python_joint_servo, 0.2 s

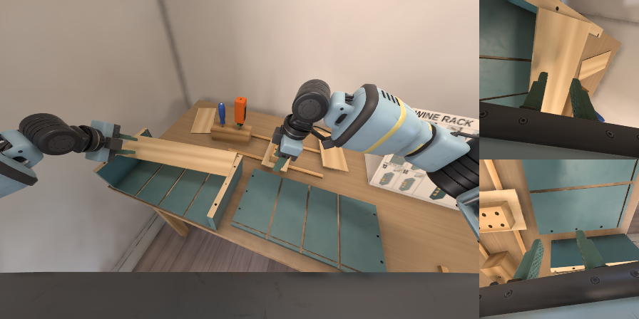R joints 103 35 -76 102 83 -90 -11, 503 -120 178, 3 15 -99, -97 22 0, 50. L joints 84 71 -63 108 65 -53 -65, 577 375 171, 61 -17 -77, 75 -18 64, 34. Torso joints 420. Base. Head 0 50. Camera 184 0 564, 64 0 -77, 0 -100 0
right.servo_j([1.796, 0.604, -1.320, 1.789, 1.456, -1.576, -0.193])
right.gripper.move(0.050)
left.servo_j([1.466, 1.247, -1.105, 1.883, 1.138, -0.924, -1.131])
left.gripper.move(0.034)
torso.move(0.420)
base.move(0.000, 0.000, 0.000)
head.move(0.001, 0.873)

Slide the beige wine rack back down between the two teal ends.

right.servo_j([1.782, 0.653, -1.307, 1.813, 1.465, -1.567, -0.219])
left.servo_j([1.317, 1.314, -1.100, 2.046, 0.800, -0.705, -0.842])
